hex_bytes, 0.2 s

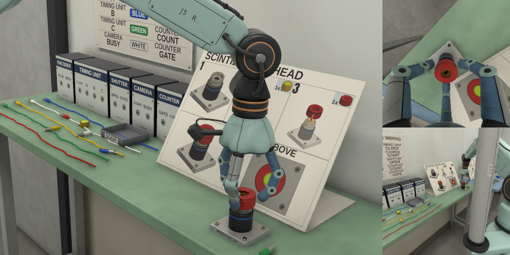R 105 383 760, -1 100 0, 45 0 90, 54, tips 0 -35 146, 30 17 146, -30 18 146. Base. Camera 460, 1 33 95, 100 -4 0

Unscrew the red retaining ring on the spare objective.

7FE8008057F8802D589E7800800800800800800800800800800800800
